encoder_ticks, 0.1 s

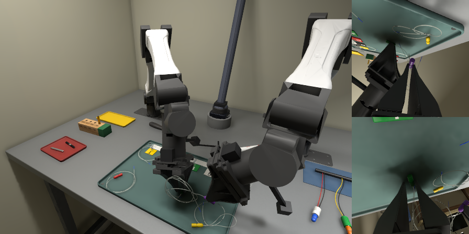R joints 43 33 88 31 96 32, 413 37 17, 41 25 -88, -20 96 18, 18. L joints 10 19 102 36 42 -59, 449 131 71, 14 -78 -61, 98 18 -1, 7. Camera 751 217 422, -77 -44 -46, -49 87 -1
2535,2421,3046,2403,3135,2414,18,2157,2263,3205,2457,2526,1376,7

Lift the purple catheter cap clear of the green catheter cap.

2535,2422,3046,2403,3135,2414,16,2157,2263,3205,2457,2526,1376,3
